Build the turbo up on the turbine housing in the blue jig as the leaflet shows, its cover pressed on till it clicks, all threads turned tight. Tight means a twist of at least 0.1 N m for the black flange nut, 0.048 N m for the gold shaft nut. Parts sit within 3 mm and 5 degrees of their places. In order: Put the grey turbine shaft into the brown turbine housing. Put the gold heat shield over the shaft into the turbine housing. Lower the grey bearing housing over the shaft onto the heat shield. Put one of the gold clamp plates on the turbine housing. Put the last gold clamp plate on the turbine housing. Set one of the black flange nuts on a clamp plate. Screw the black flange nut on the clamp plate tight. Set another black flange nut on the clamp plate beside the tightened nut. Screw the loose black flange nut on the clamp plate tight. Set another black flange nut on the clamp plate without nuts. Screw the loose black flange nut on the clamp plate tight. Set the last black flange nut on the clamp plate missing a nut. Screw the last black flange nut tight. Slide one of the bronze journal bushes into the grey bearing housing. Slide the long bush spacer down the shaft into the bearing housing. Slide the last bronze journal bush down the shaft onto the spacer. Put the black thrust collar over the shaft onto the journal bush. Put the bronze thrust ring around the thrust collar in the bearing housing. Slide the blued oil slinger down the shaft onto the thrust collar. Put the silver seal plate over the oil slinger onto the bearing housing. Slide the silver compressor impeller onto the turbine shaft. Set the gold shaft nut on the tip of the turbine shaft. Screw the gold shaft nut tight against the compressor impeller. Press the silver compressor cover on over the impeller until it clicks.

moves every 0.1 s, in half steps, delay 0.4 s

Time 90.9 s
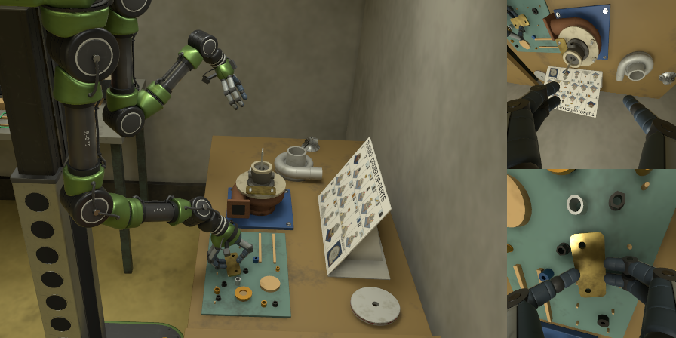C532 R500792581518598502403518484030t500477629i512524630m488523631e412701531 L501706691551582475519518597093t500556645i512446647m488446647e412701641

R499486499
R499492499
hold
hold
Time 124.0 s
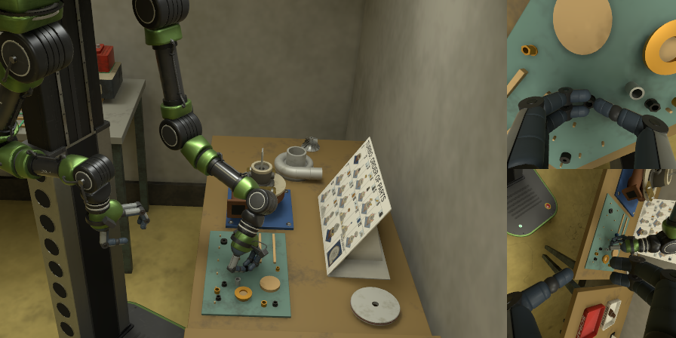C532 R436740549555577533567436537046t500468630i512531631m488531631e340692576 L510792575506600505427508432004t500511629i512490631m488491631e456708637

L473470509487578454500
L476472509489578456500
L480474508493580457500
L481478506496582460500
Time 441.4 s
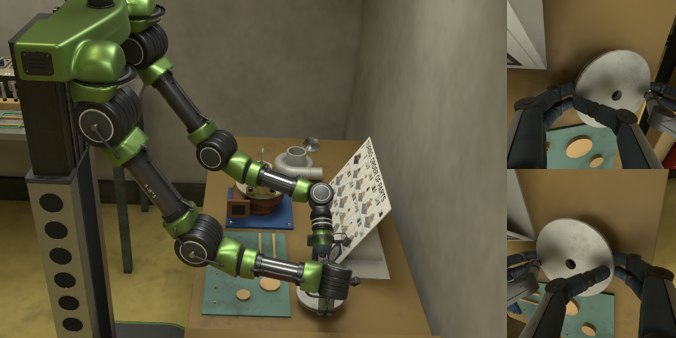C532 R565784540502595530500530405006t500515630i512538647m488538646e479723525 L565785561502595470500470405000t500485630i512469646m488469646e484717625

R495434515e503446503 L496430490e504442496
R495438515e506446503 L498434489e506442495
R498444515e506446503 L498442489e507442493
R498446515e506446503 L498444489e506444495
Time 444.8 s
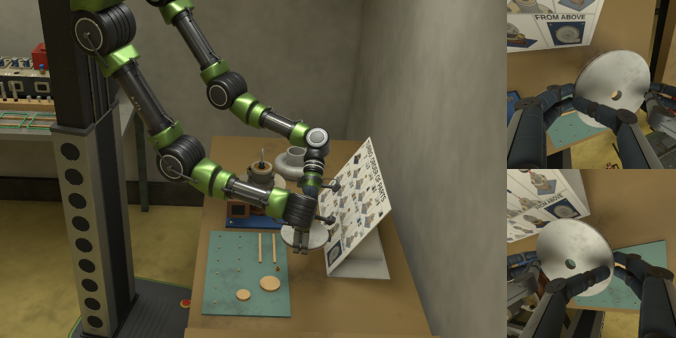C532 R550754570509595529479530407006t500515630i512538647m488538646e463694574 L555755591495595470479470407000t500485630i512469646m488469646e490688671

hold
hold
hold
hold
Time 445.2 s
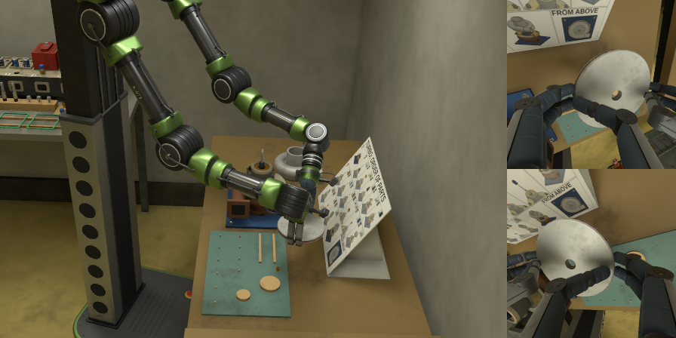C532 R547754578510595528475530408006t500515630i512538647m488538646e461694585 L553755598494595470474470408000t500485630i512469646m488469646e493688680

hold
hold
hold
hold
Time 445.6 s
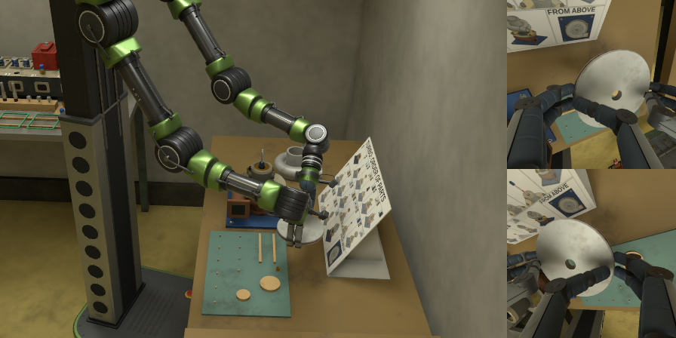C532 R547755576510595529475530408006t500515630i512538647m488538646e461694585 L553755596494595471474470408000t500485630i512469646m488469646e492688680

R499494514 L492490491
R498490521 L490486495
R495486530 L487482504497500500500
R493480537501496499500 L485478511
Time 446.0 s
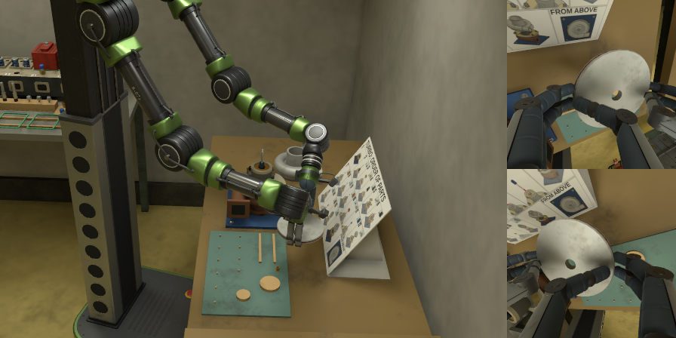C532 R547754577510595528475530408006t500515630i512538647m488538646e461694585 L553755598494595470474470408000t500485630i512469646m488469646e492688680

R491476544 L481472521497498500500
R488472549503496500500 L478468526
R487468556503494500500 L478464532497496500500
R485464560 L476462536497496500500
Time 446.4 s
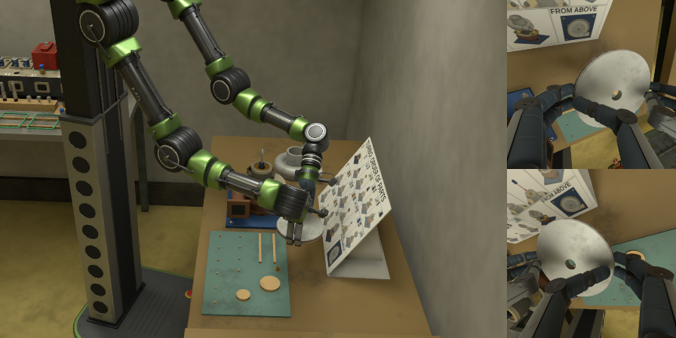C532 R547754577510595529475530408006t500515630i512538647m488538646e460694585 L553754598494595471474470408000t500485630i512469646m488468646e491689681

R484462562504494499500 L475460537497496500500
R484462562504494499500 L473460539496496501500
R484462562504494499500 L473460539496496501500
R485462563503494500500 L475460540496496501500
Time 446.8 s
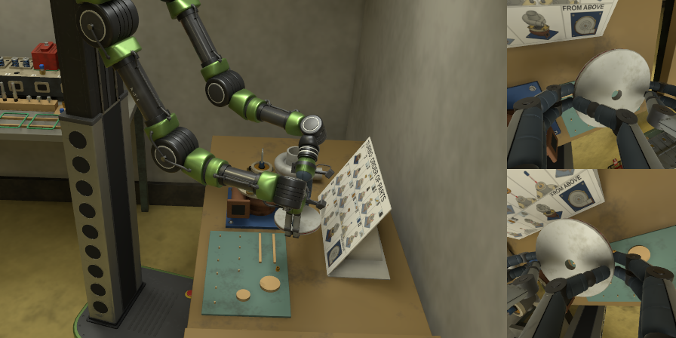C532 R545750583509595528476530407006t500515630i512538647m488538646e457697589 L550750603494595471476470408000t500485630i512469646m488468646e487694686

R484462562503494500500 L476460539497496500500
R484462562503494500500 L476460539497496500500
R482462563503494500500 L475460537497496500500
R482462563504492499500 L473460539497496500500
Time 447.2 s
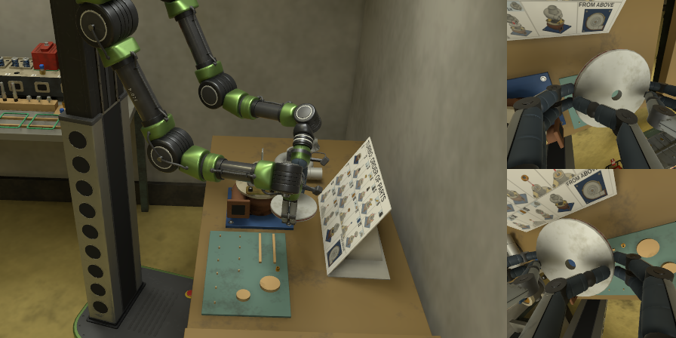C532 R542744591509595529479530407006t500515630i512538647m488538646e454699593 L547745612495595470479470407000t500485630i512469646m488468646e480699692

R482462563 L473458539497496500500
R482462563504494499500 L475460540497496500500
R482464563503494500500 L476460539496496501500
R484462562503494500500 L476460539497496503500
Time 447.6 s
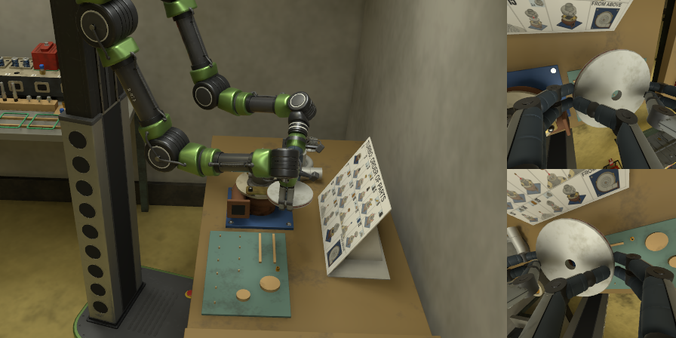C532 R540738599508596528481529406006t500515630i512538647m488538646e451701596 L544739620496595470481470407000t500485630i512468646m488468646e475702697

R484462562503494500500 L476460539497496503500
R484462562503494500500 L476462539497496500500
R481466562504492499500 L476464539497496500500
R481468562504492499500 L475466540497494500500
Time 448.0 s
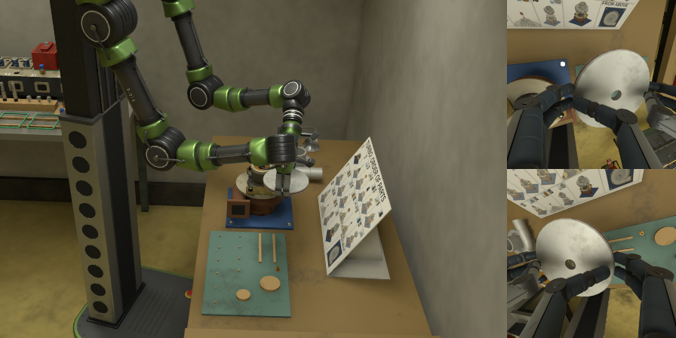C532 R537733607507596529484530406006t500515630i512538647m488538646e449703599 L540733628498595470484470406000t500485630i512468646m488468646e470705702

R481472564 L473470541
R482476566503494500500 L473476541497494500500
R481482567503494500500 L473482544
R479486569503492500500 L473486544497494500500
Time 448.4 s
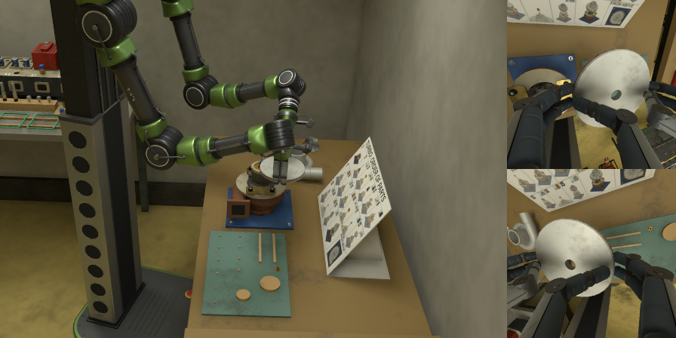C532 R534727615506596529487529405006t500515630i512538647m488538646e448703602 L537727637498595470487470406000t500485630i512468646m488468647e466706705

R478492570504492499500 L471490546
R478494570504492499500 L473492547497494500500
R478496570 L471494549
R478496570503494500500 L473496547497494500500
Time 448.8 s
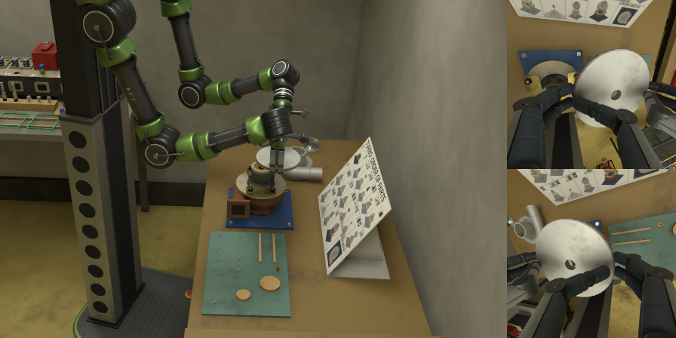C532 R532723624505596529490529405006t500515630i512538647m488538646e446704604 L533724645499595470490470405000t500485630i512468646m488467647e461708709

R478496570503492500500 L471496549
R478496570 L471496546497494500500
R479496566504494499500 L473496544
R481496562504494499500 L476498539497496500500
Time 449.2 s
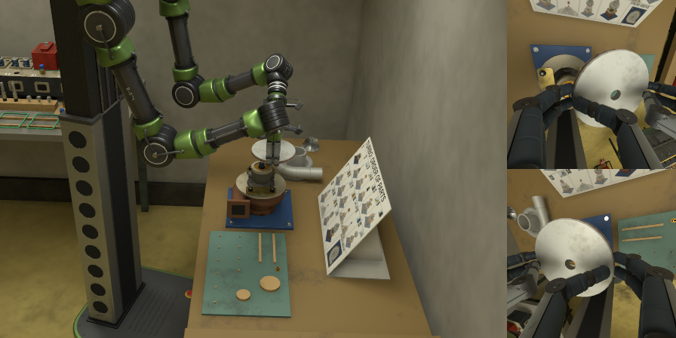C532 R528723634504596529494529405006t500515630i512538647m488538646e444705607 L530723655500595469493469405000t500485630i512467646m488467647e455709713

R482494555 L480496532497496500500
R486494546504496502500 L484496523
R487496536504496502500 L485496514497498500500
R491496528 L488496505
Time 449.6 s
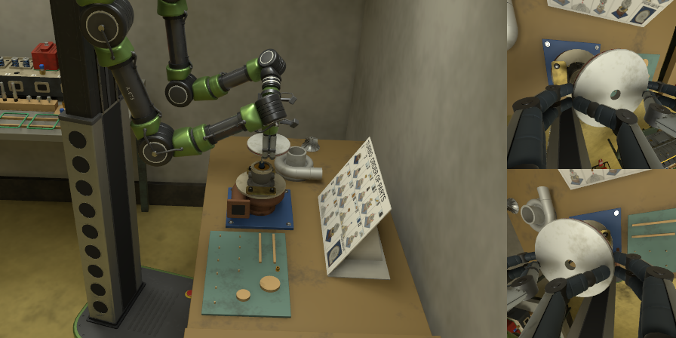C532 R525723644503596529497529404006t500515630i512538647m488538646e442705610 L525723665501595469496469405000t500485630i512467646m488467647e448710715

R492496521 L492496500
hold
hold
hold
